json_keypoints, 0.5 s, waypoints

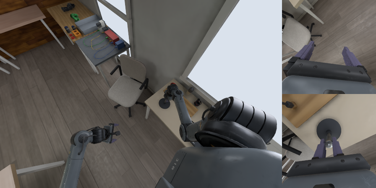R 252 -525 116, 0 0 -100, -83 56 0, 25. L 400 2 248, -8 -30 -95, -53 82 -22, 94. Base. Camera 199 -49 1045, 28 -35 -89, -78 -62 0
{"right": {"points": [252.3, -524.8, 235.9, 270.2, -537.1, 115.8, 233.3, -512.2, 116.0]}, "left": {"points": [409.0, 38.6, 361.5, 369.7, 49.0, 235.1, 429.9, -44.5, 260.0]}, "base": [0.0, 0.0, 0.000]}

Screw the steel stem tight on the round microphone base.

{"right": {"points": [252.7, -524.0, 236.0, 250.7, -541.1, 116.1, 255.0, -507.8, 116.0]}, "left": {"points": [409.1, 38.7, 361.5, 369.7, 49.1, 235.1, 430.0, -44.4, 260.0]}, "base": [0.0, -0.1, 0.000]}
